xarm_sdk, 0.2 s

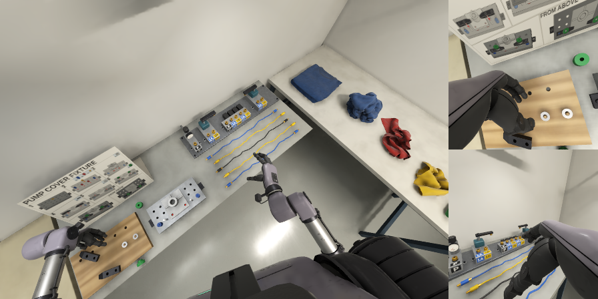R 342 -197 1090, 57 32 -75, 75 -57 33, 96, tips 15 -12 123, 26 105 124, 5 106 125, -16 106 122, -40 102 103. L 247 568 957, -54 -42 -73, -52 -52 68, 42, tips 15 -18 124, 23 -75 125, 5 -76 125, -11 -40 66, -27 -38 60. Base. Camera 213 -17 1765, 35 -11 -93, -30 -95 0
right.set_servo_cartesian([341.7, -196.6, 1090.4, 156.5, -34.7, 66.6])
right.set_gripper_position(850)
right.move_thumb(15.0, -12.1, 123.1)
right.move_index(25.9, 105.4, 124.4)
right.move_middle(5.0, 106.3, 125.3)
right.move_ring(-16.1, 106.2, 121.7)
right.move_little(-39.7, 102.0, 103.2)
left.set_servo_cartesian([246.7, 567.8, 957.5, 137.4, 3.5, -48.4])
left.set_gripper_position(374)
left.move_thumb(15.2, -18.1, 124.2)
left.move_index(23.0, -75.2, 125.3)
left.move_middle(5.0, -75.6, 125.2)
left.move_ring(-11.3, -40.0, 66.4)
left.move_little(-27.0, -37.5, 59.7)
base.move(0.0, 0.0, 0.0)

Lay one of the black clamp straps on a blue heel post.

left.set_servo_cartesian([242.1, 577.2, 955.3, 138.5, 6.9, -39.8])
left.set_gripper_position(372)
left.move_thumb(14.5, -18.2, 124.0)
left.move_index(23.2, -75.0, 125.3)
left.move_middle(5.0, -75.7, 125.4)
left.move_ring(-11.3, -40.0, 66.8)
left.move_little(-27.0, -37.5, 60.0)
base.move(0.0, -0.2, 0.0)
